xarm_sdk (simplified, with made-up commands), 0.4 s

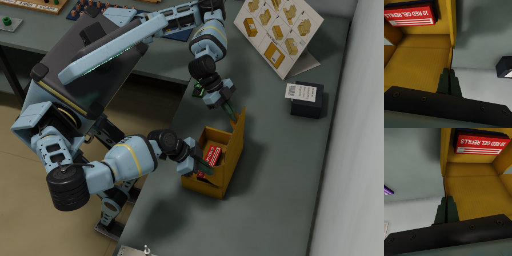R 571 -125 978, 62 23 -75, -34 94 0, 2. L 563 111 977, 64 -18 -75, 27 96 -1, 2. Base. Camera 890 -834 2229, -28 54 -80, 91 41 -4
right.set_servo_cartesian([570.6, -125.4, 977.8, 179.8, 41.5, -160.1])
right.set_gripper_position(18)
left.set_servo_cartesian([563.2, 111.2, 977.5, -179.6, 41.6, 164.9])
left.set_gripper_position(18)
base.move(0.0, 0.0, 0.0)

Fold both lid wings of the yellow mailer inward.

right.set_servo_cartesian([568.8, -103.4, 977.0, 180.7, 41.5, -187.0])
right.set_gripper_position(0)
left.set_servo_cartesian([562.7, 88.1, 978.3, -179.6, 41.6, 192.6])
left.set_gripper_position(0)
base.move(0.0, -0.1, 0.0)
